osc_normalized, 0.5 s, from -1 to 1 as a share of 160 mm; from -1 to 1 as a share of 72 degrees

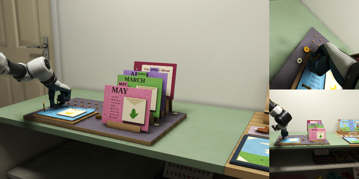R 333 -480 30, 1 -1 -100, 95 -31 1, 6, tips 16 29 107, 19 56 108, 6 44 68, -10 41 61, -21 40 55. Base. Camera -838 -1076 400, 95 21 -23, 21 -98 -1

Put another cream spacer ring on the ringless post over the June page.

[0.000, 0.000, 0.000, 0.000, 0.000, 0.000, 0.65, 0.004, -0.026, 0.003, -0.007, 0.094, -0.001, 0.000, 0.000, 0.010, 0.000, -0.001, 0.014, -0.004, 0.000, 0.010, 0.000, 0.000, 0.000]
